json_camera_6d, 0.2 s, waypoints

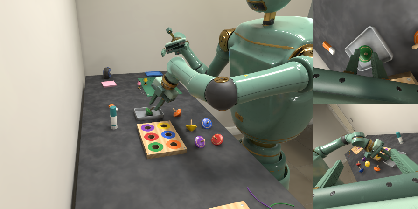R 87 -267 1117, -18 49 -85, -92 21 32, 110. L -10 3 999, -45 69 57, 66 69 -31, 27. Camera 1290, 2 -90 -44
{"right": {"position": [0.087, -0.267, 1.117], "rotation": [-0.336, -0.847, -0.412, -0.924, 0.213, 0.316], "gripper": 0.110}, "left": {"position": [-0.010, 0.003, 0.999], "rotation": [0.606, -0.233, 0.761, 0.656, 0.687, -0.312], "gripper": 0.027}}

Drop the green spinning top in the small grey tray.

{"right": {"position": [0.088, -0.267, 1.117], "rotation": [-0.335, -0.847, -0.412, -0.925, 0.212, 0.316], "gripper": 0.110}, "left": {"position": [0.021, -0.066, 0.949], "rotation": [0.606, -0.233, 0.761, 0.656, 0.688, -0.312], "gripper": 0.055}}
